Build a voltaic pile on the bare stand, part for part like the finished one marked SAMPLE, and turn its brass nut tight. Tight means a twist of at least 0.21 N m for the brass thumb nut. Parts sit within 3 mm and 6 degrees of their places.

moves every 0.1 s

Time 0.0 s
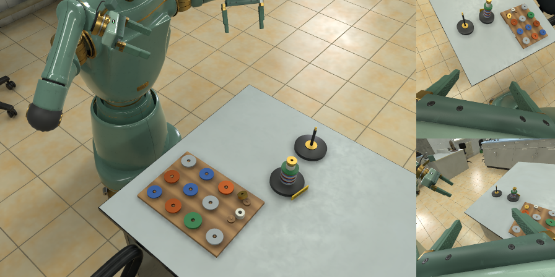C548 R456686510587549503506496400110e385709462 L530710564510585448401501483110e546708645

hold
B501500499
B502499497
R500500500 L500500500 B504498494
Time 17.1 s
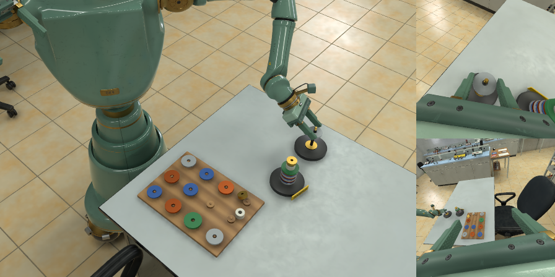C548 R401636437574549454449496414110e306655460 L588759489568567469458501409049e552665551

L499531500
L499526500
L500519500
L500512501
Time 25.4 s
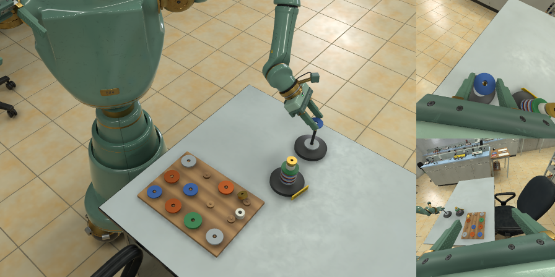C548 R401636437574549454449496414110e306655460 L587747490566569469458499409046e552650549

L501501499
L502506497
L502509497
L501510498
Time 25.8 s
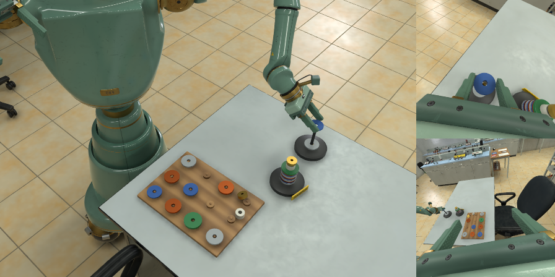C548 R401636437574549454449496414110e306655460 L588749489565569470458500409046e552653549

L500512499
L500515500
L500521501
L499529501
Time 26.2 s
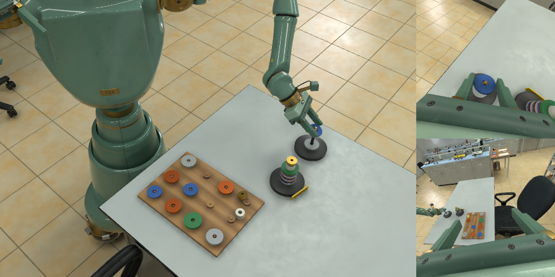C548 R401636437574549454449496414110e306655460 L588756489566569469458500409046e553661551

L500533500
L500528500
L500520500
L500514500
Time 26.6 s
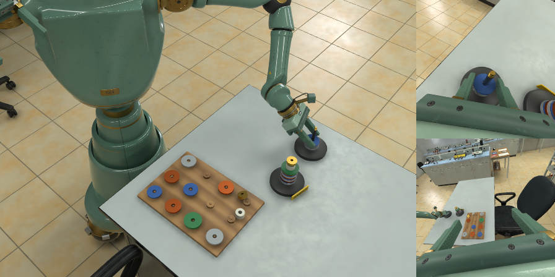C548 R401636437574549454449496414110e306655460 L588768489566569470458500409046e551675553

L500508500
L500503500
hold
L500501500
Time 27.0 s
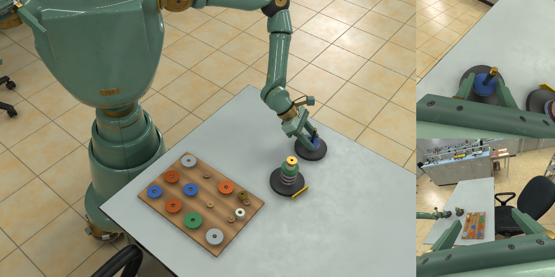C548 R401636437574549454449496414110e306655460 L588770489566569469458500409046e550677553

hold
L500501500500500500518
hold
hold
hold
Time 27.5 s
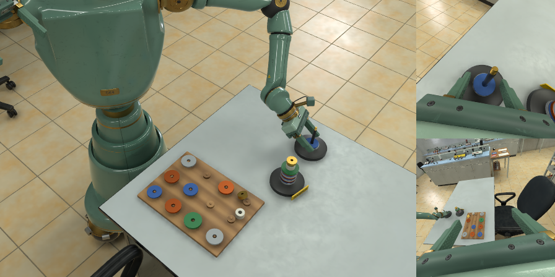C548 R401636437574549454449496414110e306655460 L588770489566569469458500409064e550677553

L497497502
L491492504
L480487505500501500500
L468482503500503500500
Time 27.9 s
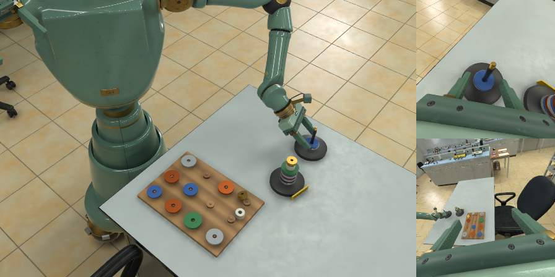C548 R401636437574549454449496414110e306655460 L584767490566569469457500409064e551673553

L459483495500507500503
L454488483500511500500
L452493474500514500500
L451495469500515500500
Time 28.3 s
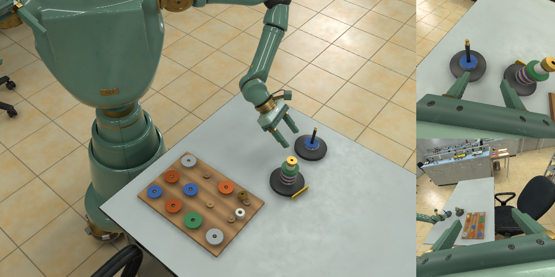C548 R401636437574549454449496414110e306655460 L565762485560569460445500417067e551672553

L452495466500516500500
L452496466499517500500
L452496466499517500500
L452496467499516500500
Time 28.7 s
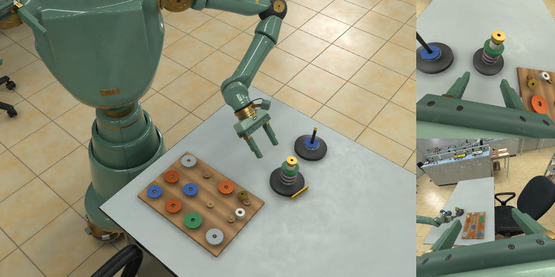C548 R401636437574549454449496414110e306655460 L544760470549569447427500432067e548684552

L452496467499516500500
L451497467499516500500
L453496468499516500500
L456496471499515500500
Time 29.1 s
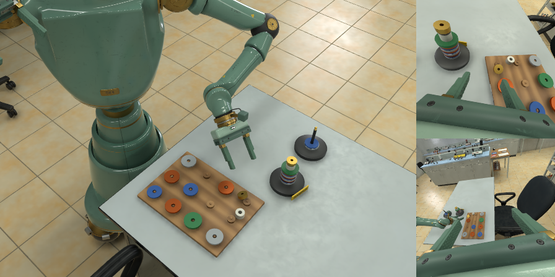C548 R401636437574549454449496414110e306655460 L523759456536568436413500451067e543697547

L464497477499512500500
L474498484500509500500
L486499491500505500500
L494500497
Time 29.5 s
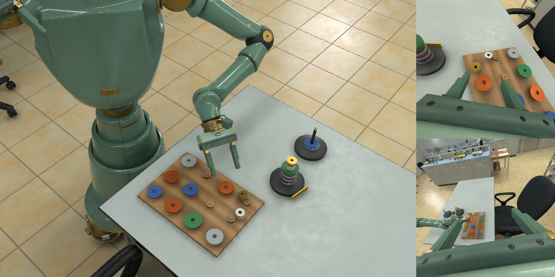C548 R401636437574549454449496414110e306655460 L511758449527568432407500463067e540703542

hold
hold
L501505499
L502512497
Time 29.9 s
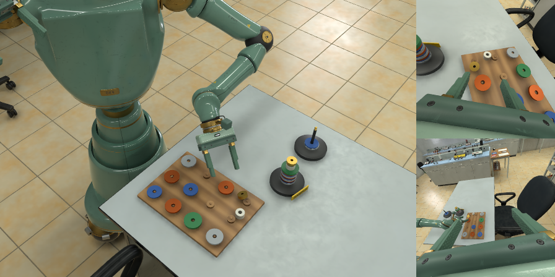C548 R401636437574549454449496414110e306655460 L511759449527568432407500463067e539704541

L503520494
L502525493
L502523494499501500500
L502519495
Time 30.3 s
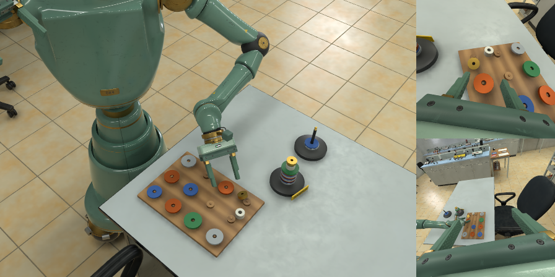C548 R401636437574549454449496414110e306655460 L512769446527568432407500464067e536708540

L502514496
L501510497
L500505499
hold
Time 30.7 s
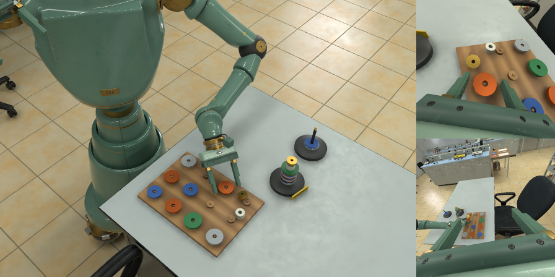C548 R401636437574549454449496414110e306655460 L513773444526568431407500464067e535710539

hold
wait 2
L500500500500500500460
L500501500500500500460
L500500500500500500460
